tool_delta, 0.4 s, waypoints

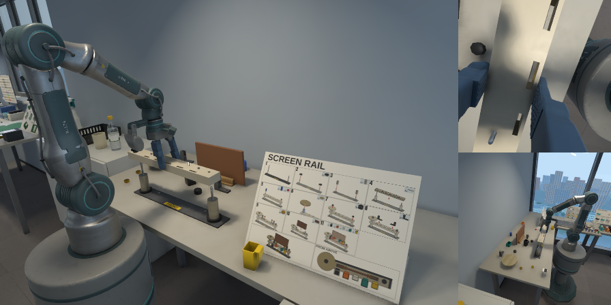R -274 402 1031, 7 100 -5, -64 1 -77, 56. Base. Camera 588, -2 34 94, 100 7 0

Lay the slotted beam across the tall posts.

R499496501501500499491 B500500500
